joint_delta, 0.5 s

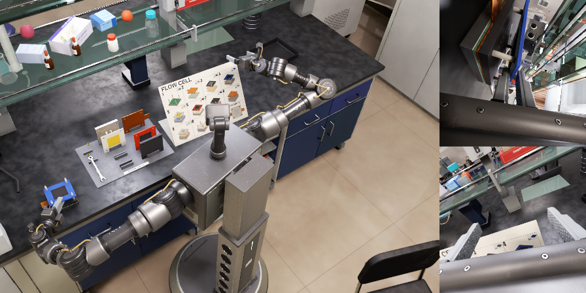R joints 61 113 -19 139 -61 -16 -28, 404 -540 368, 93 -22 -29, -28 -94 -18, 110. L joints 59 81 -93 83 23 53 -4, 532 482 67, 57 -82 -11, 13 -4 99, 12. Torso joints 648. Base. Camera -672 852 1710, 42 -50 -76, -74 -67 3

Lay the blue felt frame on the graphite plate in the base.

R501500499500500500499500 L645520484531148469436504 B500500500
